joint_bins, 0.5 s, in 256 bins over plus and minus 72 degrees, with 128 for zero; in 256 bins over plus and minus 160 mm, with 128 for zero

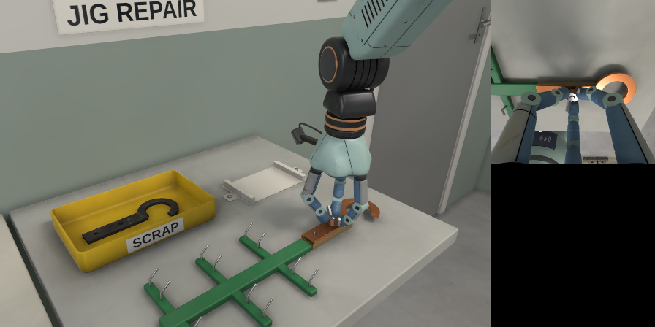R joints 13 15 110 4 44 96, 416 -99 856, 0 0 -100, -36 -93 0, 14, tips 0 -16 145, 11 7 145, -13 8 146. Torso joints 164. Base. Camera 26 314 1225, 76 -47 -45, -52 -85 0

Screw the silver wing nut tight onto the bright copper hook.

128 128 128 128 128 226 0 128 129 128 127 127 128 129 127 128 128 128 128 128
